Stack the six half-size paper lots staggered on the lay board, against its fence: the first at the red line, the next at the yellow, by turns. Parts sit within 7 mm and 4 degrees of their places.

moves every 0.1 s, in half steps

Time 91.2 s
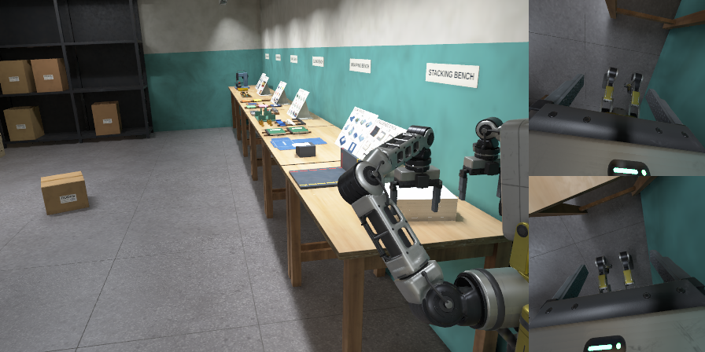C518 R663618543500600500600500507110e710578490 L603617519500600500600500507110e552577469

hold
R500496500 L500496500
R500488500e500488500 L500488500e500488500
R500476500e500474500 L500476500e500474500
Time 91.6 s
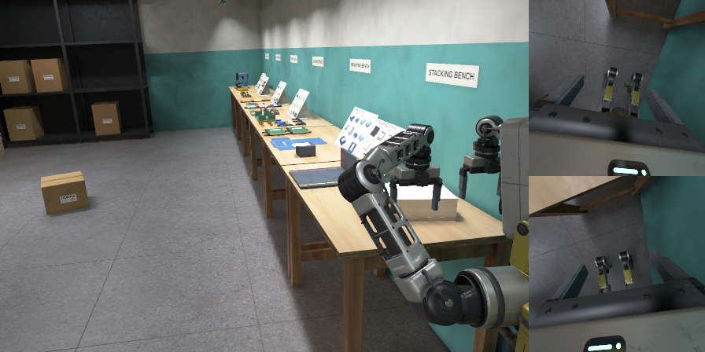C518 R663616544500600500600500507110e710577490 L603615519500600500600500507110e553576469

R500464500e500462500 L500464500e500464500
R500456500e498460500 L500456500e500458500
R500450500e498458500 L500450500e502456500
R500452500e498458500 L500450500e502458500
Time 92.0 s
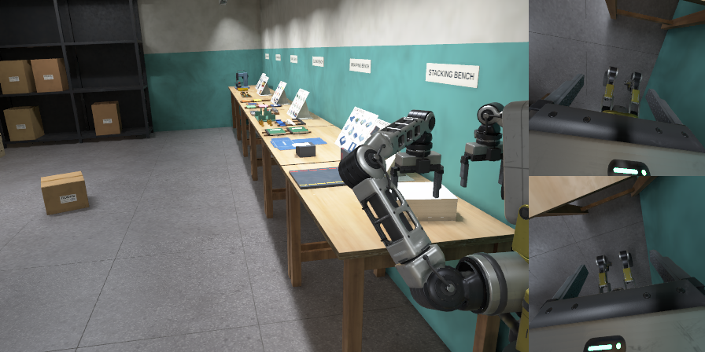C518 R663606544500600500600500507110e709568490 L603605519500600500600500507110e553567469

R500456500e500458500 L500456500e500458500
R500460500e500458500 L500460500e500458500
R500460500e500458500 L500460500e500458500
R500458500e500458500 L500458500e500458500
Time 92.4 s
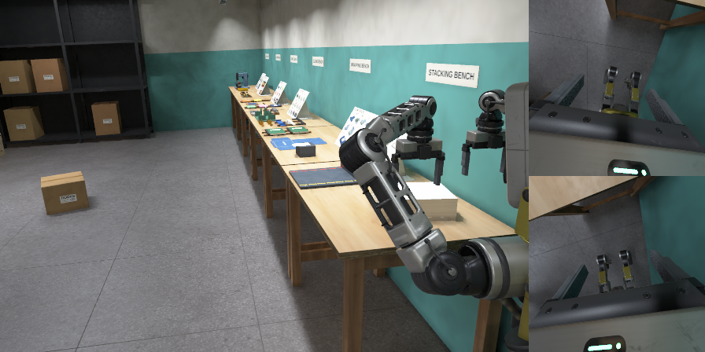C518 R663597543500600500600500507110e709559490 L603596519500600500600500507110e553558469

R500458500e500458500 L500458500e500458500
R500460500e500460500 L500460500e500458500
R500460500e500460500 L500460500e500460500
R500462500e500460500 L500462500e500460500
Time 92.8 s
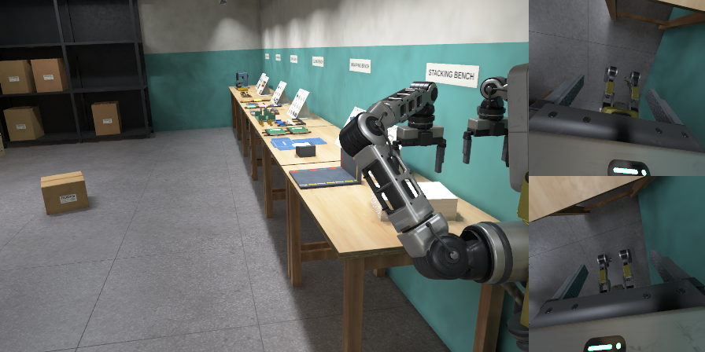C518 R663588543500600500600500507110e709550490 L603587519500600500600500507110e553549469

R500460500e500460500 L500460500e500460500
R500458500e500460500 L500460500e500460500
R500460500e500460500 L500460500e500460500
R500464500e502460500 L500462500e498460500
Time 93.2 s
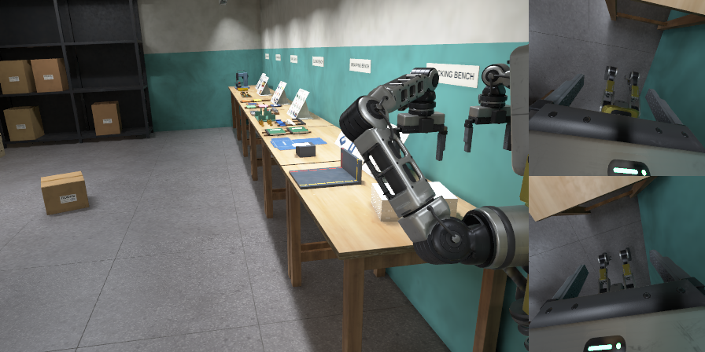C518 R663580543500600500600500507110e709541490 L603579519500600500600500507110e553540469

R500470500e504460502 L500470500e496462500
R500480500e504470502 L500480500e496470500
R500492500
hold
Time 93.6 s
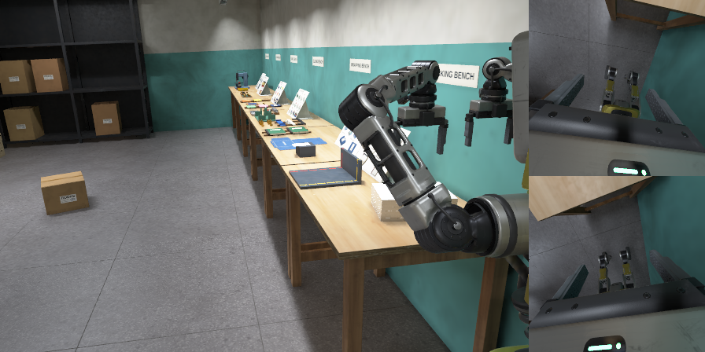C518 R663576543500600500600500507110e710535490 L603575519500600500600500507110e552534469

hold
hold
hold
R495512510504500500500
R489528525508502500500
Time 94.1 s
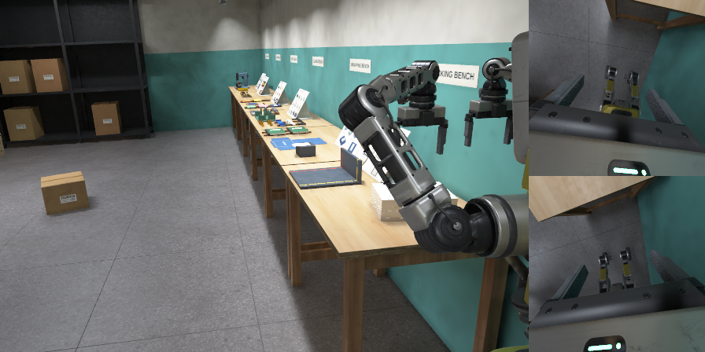C518 R663577544500600501600500507110e710535490 L603574518500600500600500507110e552534469

R484552545512502497500
R479568559516502497500e490528533
R474578568520504497500e486534537
R472580570522504499500e478532533
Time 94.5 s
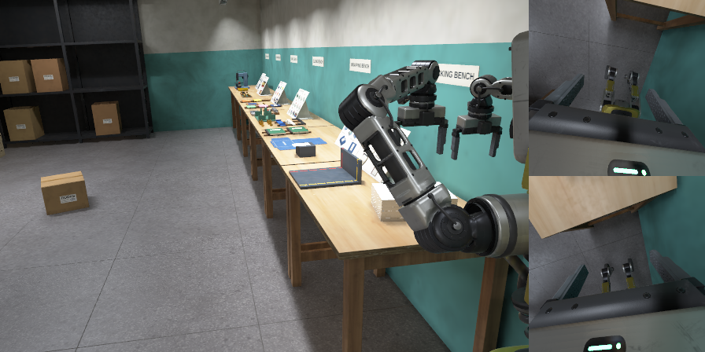C518 R658590556502599512600498505110e707541497 L603574519500600500600500507110e552534469

R472582570522504499500
R472582572522504497500
R474582572522502497500e470548538
R474582572522502497500e468552538
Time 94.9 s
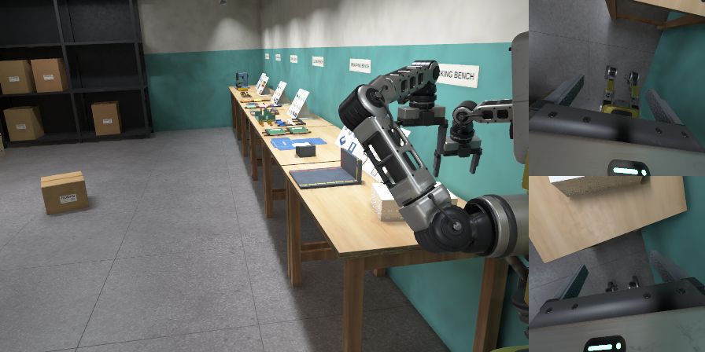C518 R652608571504596527600495502110e700549504 L603574519500600500600500507110e552534469

R472580572522502497500e466560536
R472580572524502497500e462566534
R474578570522502497500e457568528
R476572565520502497500e457574524
